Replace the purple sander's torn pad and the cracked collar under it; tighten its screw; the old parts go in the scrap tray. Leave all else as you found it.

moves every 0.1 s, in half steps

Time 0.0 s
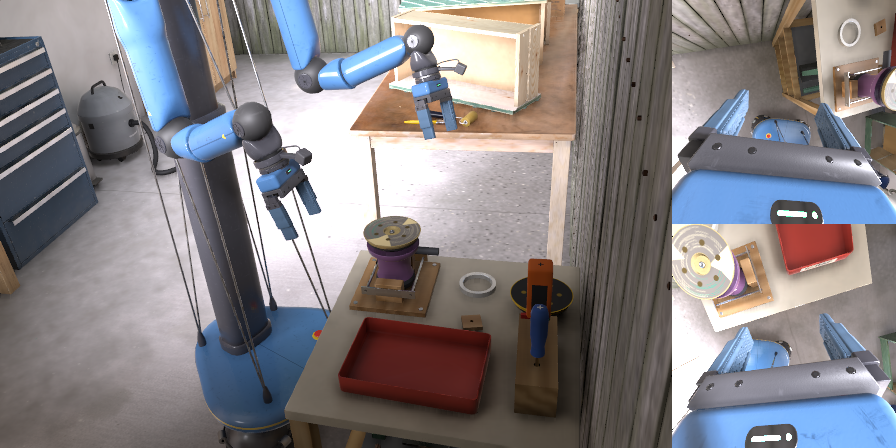C532 R462676536531594483459498409094e390646599 L544675629516592466438482424094e466646681

hold
B502497502
B508488507
B515476514
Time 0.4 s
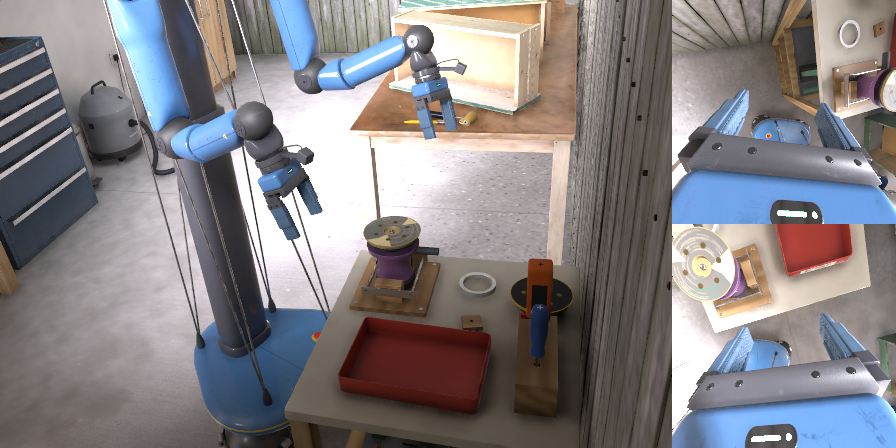C532 R463675534531594483460497408094e390646596 L544675629517592465439482423094e465646680

B522465520
B528456524
B531451527
L499500492 B533449528
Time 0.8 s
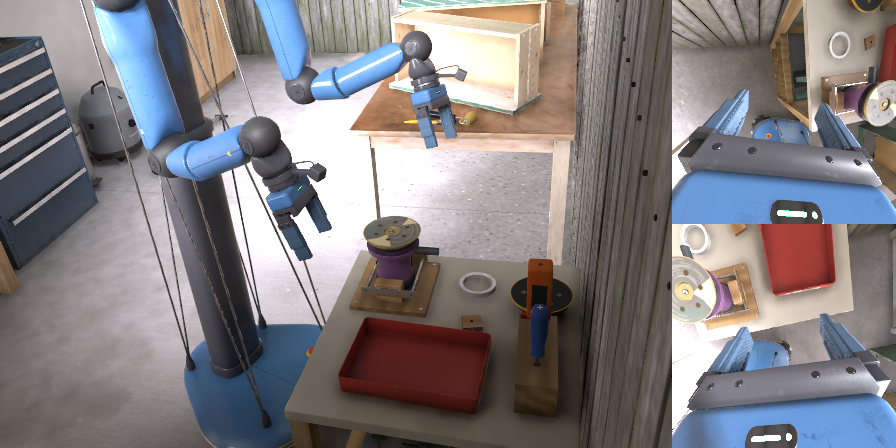C532 R469676514532594486467498406094e391646574 L543675615519592467445483418094e461646663

B532451528
B529456526
B524463523
B519471518
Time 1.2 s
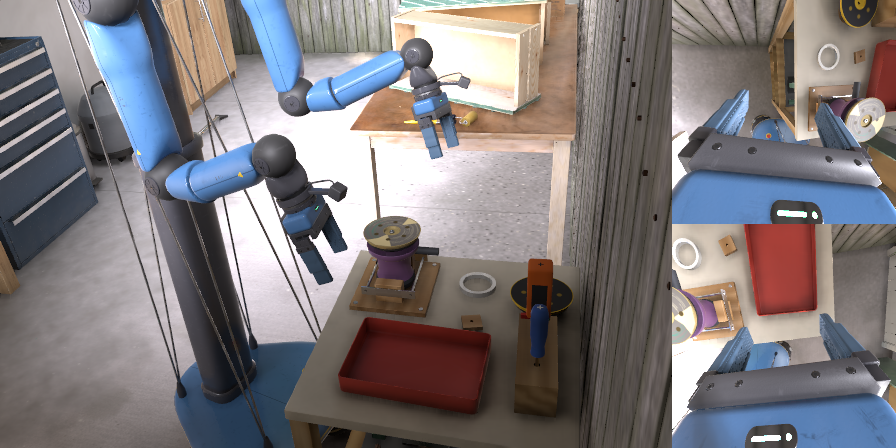C532 R477676497533594489474498403094e395646550 L543676603522593469452483414094e457646643

B512482511
B504493504
hold
hold
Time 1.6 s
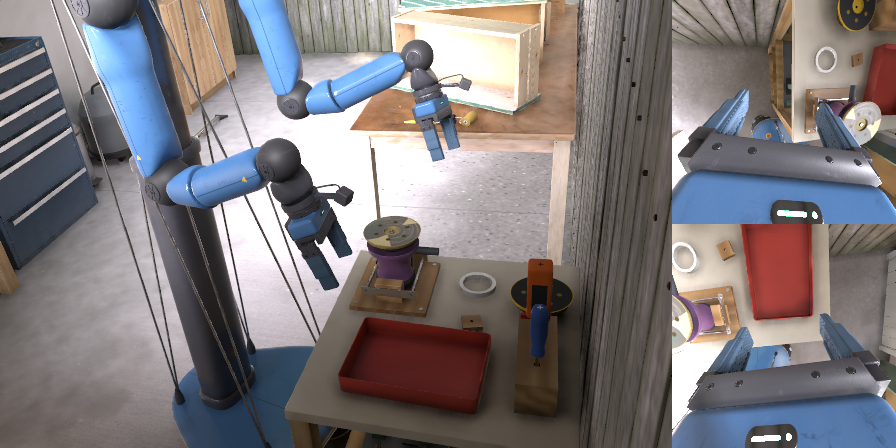C532 R479676495533594490476498403094e397646544 L543675601522593469453483414094e457646639

hold
hold
hold
hold
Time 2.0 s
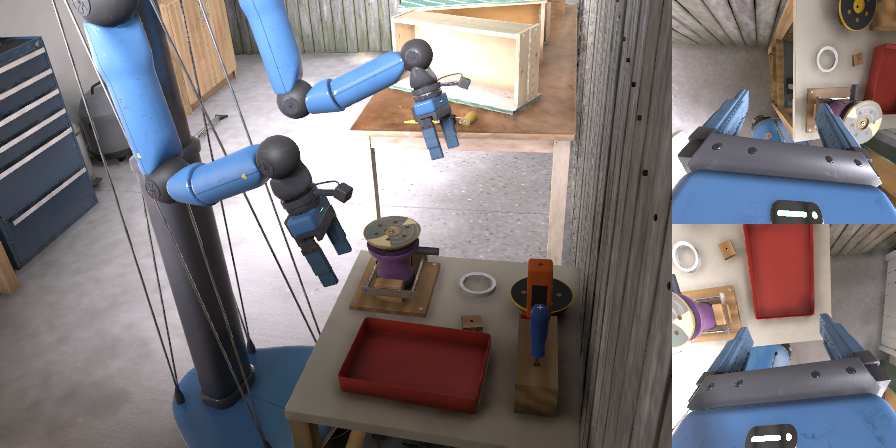C532 R479676495533594489476498403094e397646544 L543675602522592469453482414094e457646639

hold
hold
hold
R516496503492482499478 L492496495493510493500
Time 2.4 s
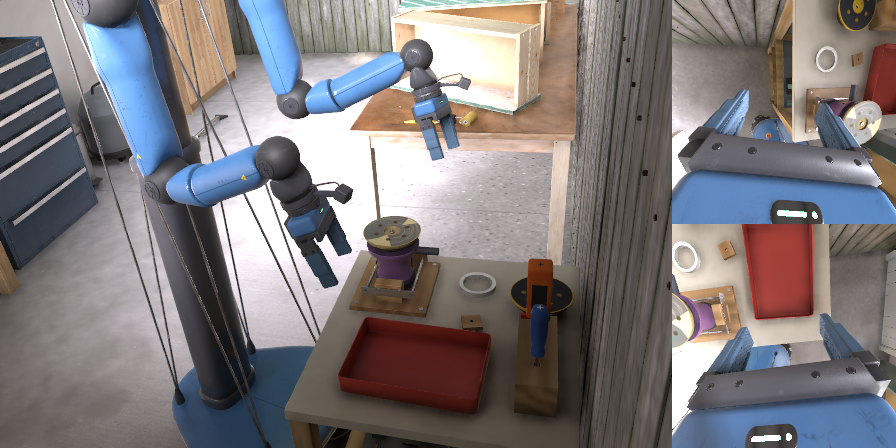C532 R479675495534594489477497403094e397646544 L543675602523592468452482414094e457646639

R538494497484462499500 L482494479485522485500
R560492493474442498500 L473494468476532478500
R576488492466426497500 L467490461470538472500
R584488493462418497500 L462488459465540471500
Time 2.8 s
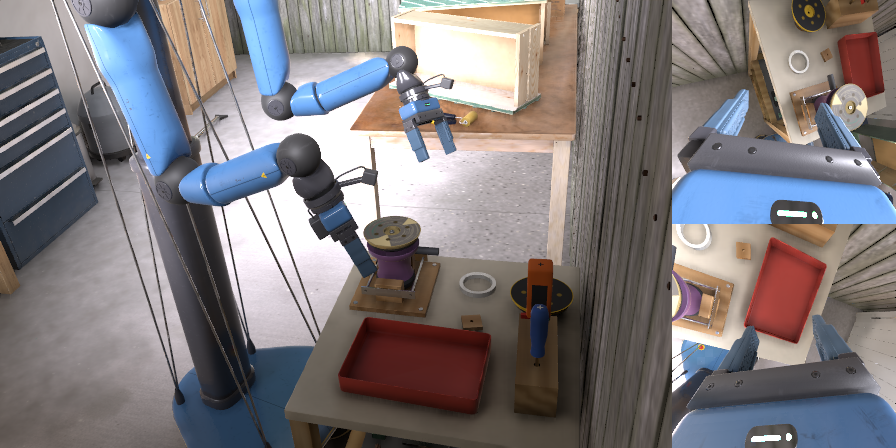C532 R493674494541590487525475406072e403645541 L537674594527579445428478434094e447647642

R584486493458418498500 L461486461466542473500
R584486495456420500500 L461488463464540473500
R584486495454422500500 L461488463464538473500
R584486493452422500500 L459486461462538475500
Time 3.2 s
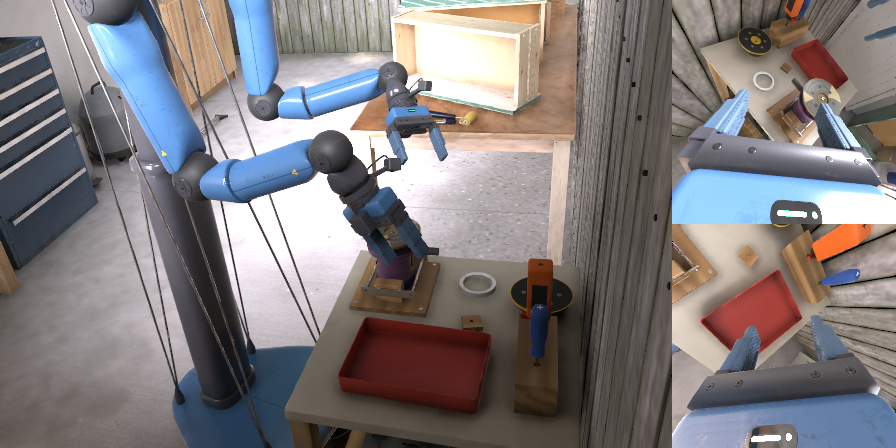C532 R512671492549585484571450450072e413642537 L528671586520555419408481465094e438646643

R582486491450422500500 L459484461460538477500
R582486491448424500500 L457484464460536477500
R582486493446426501500 L457484466460532479500
R584486495444428501500 L457484470460530481500
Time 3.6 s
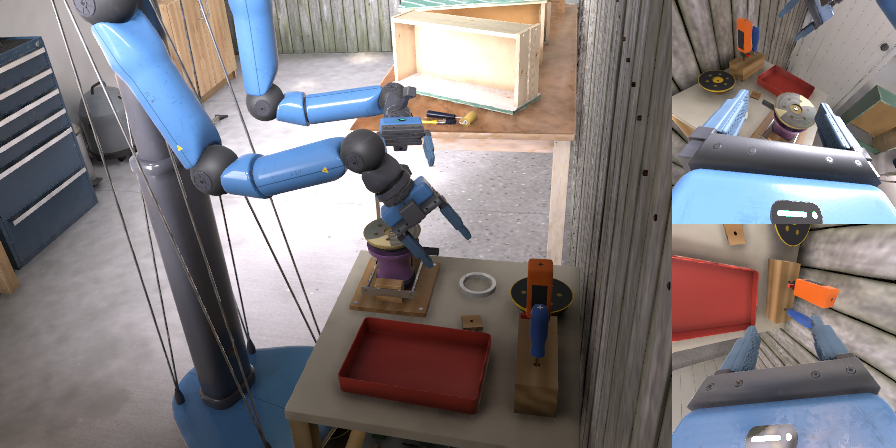C532 R531668490558579482581444519072e424638533 L518667578503526403401490495094e437646643

R582486493442430501500 L462484473463528485500
R582486493440430503500 L468488479469522489500
R580486493438434503500 L477490484477516492500
R574488494442442503500 L483494489484512495500
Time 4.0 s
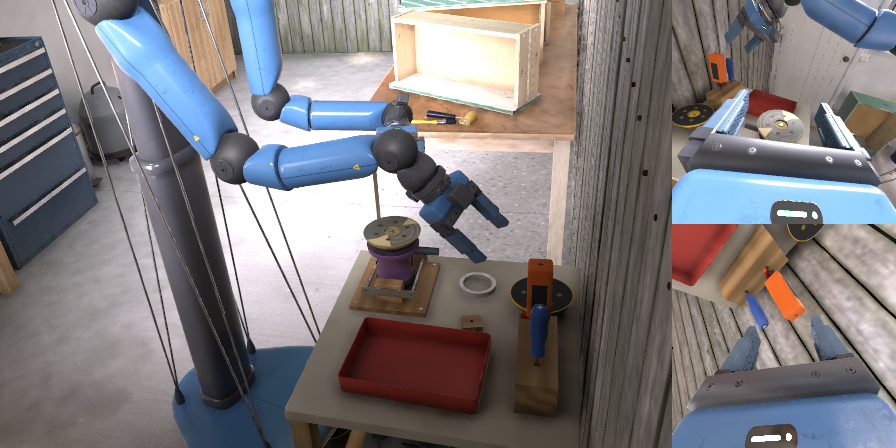C532 R549665489566572480557469576072e435632530 L512665574489505401401499511094e440647643

R562490495450450504500 L489496493490508497500
R550490496458460504500
R538492497468470501500
R524494498478478500500 L498500500
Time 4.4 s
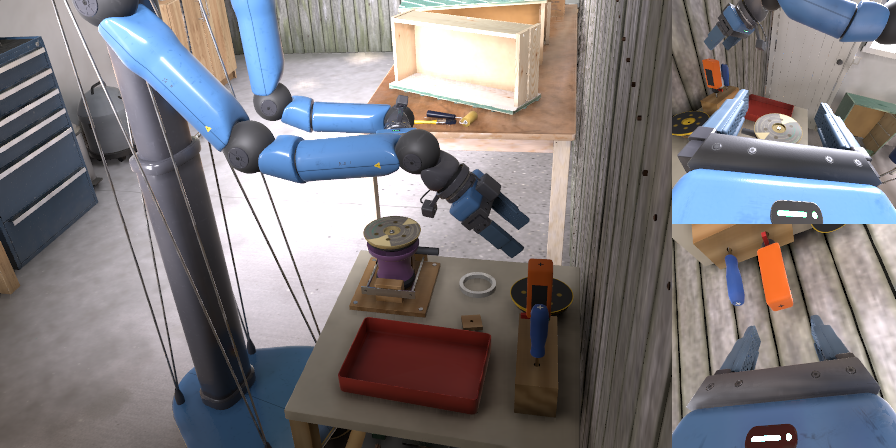C532 R559664488570568479535493594072e443626529 L511665573487502401401500513094e441647642

R516494499486486501500
R508498497492494501500
hold
hold
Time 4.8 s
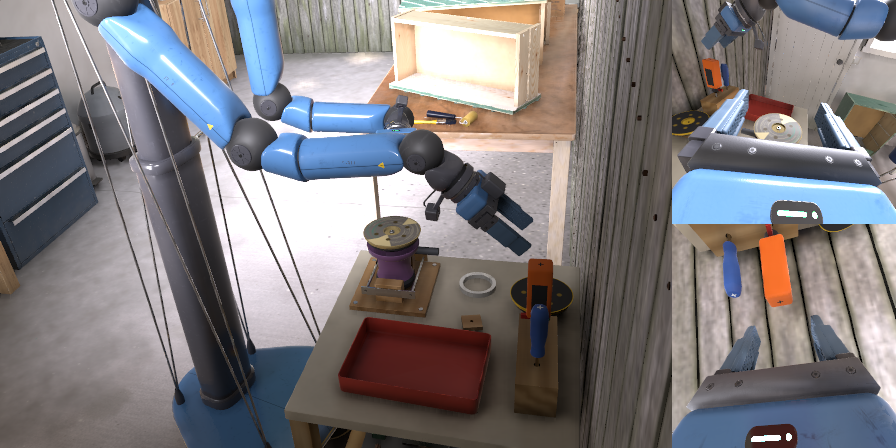C532 R561663487571567479528500596072e445625528 L511665573487502401401500513094e441647642

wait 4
R498498500
hold
hold
hold
L500498500
R500498500e502506498 Le498508500
Re502512498 Le496514500
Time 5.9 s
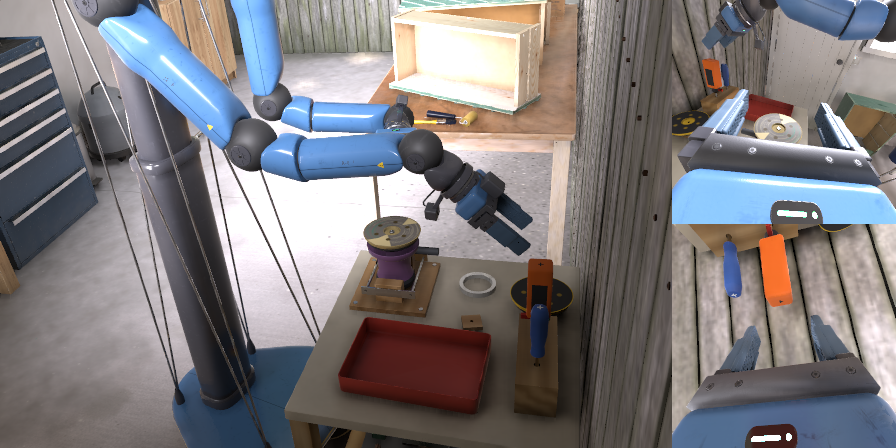C532 R561663487571567479528500596072e444625528 L511664573487502401401500513094e441647642

Re502518498 Le496518500
Re502520498 Le496522500
R500498500e502524498 Le496526500
Re504528498 Le496530500
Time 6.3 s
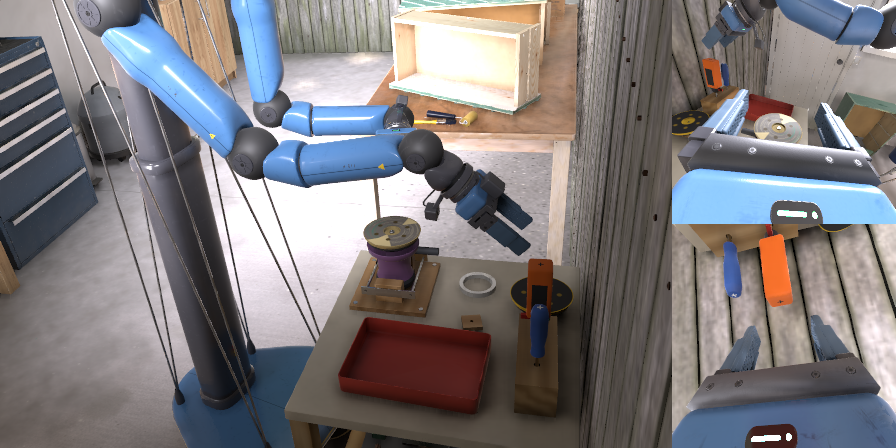C532 R561663487571567479528500596072e445630528 L511665573487502401401500513094e440652643

Re504530498 Le496534500
Re506532497 Le496538500
Re506534497 Le496540500
Re506534497 Le498540500
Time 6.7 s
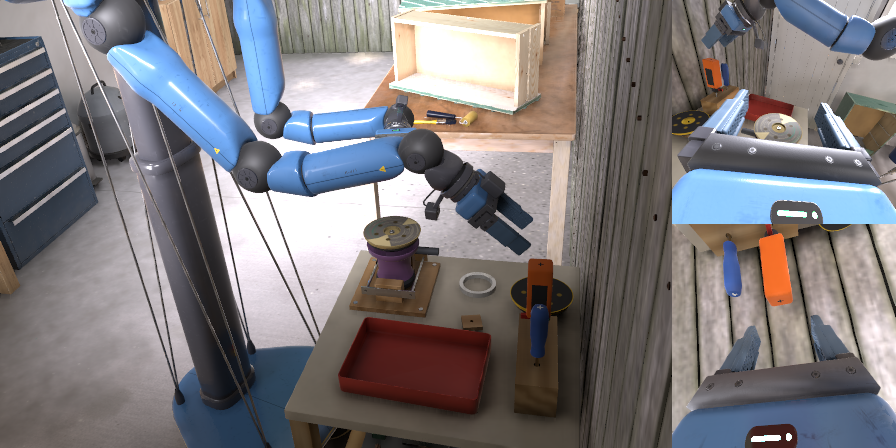C532 R561663487571567479528500596072e445637528 L511665573487502401401500513094e440660643

Re508532497 Le500540500
Re508532497 Le500540500
Re508532495 Le502540500
Re510530495 Le502540500
